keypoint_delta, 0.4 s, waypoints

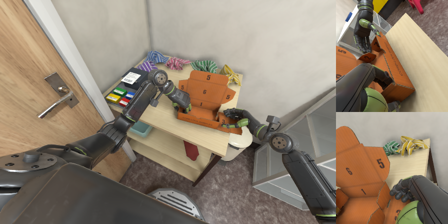R 271 495 357, -80 50 33, 37 -1 93, 65, tips 15 6 125, 21 87 126, 4 87 125, -12 88 121, -27 92 108. L 65 512 418, 6 98 18, -95 0 32, 12, tips 15 -34 123, 23 -62 125, 7 -61 124, -10 -43 56, -22 -42 51. Base. Camera 1334, 0 78 63, 100 0 0

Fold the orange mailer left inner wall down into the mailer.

R500502500499499496502500504t500500500i500500500m500500500r500500500l495499500 L489499500530500498508497506t505468484i498517493m498516491r500500500l500500500 B500500500
